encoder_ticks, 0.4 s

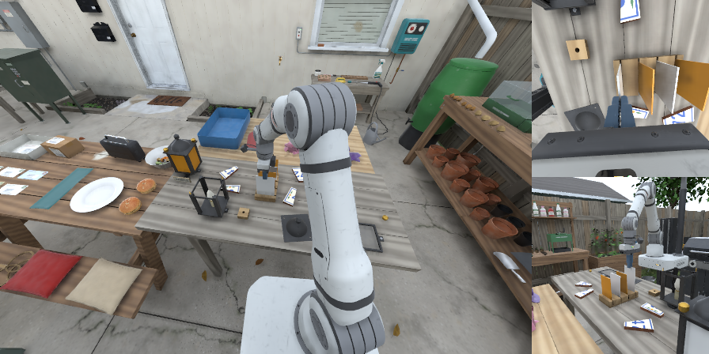R joints -21 32 99 -1 49 116, 571 198 175, 0 -1 -100, 100 -8 0, 2. Torso joints 577. Base. Camera 4 156 760, 69 5 -72, 7 -100 0
1804,2416,3175,2039,2603,3371,2,577,0,0,2048

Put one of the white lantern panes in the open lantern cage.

1799,2341,3109,2041,2744,3362,0,577,0,0,2048
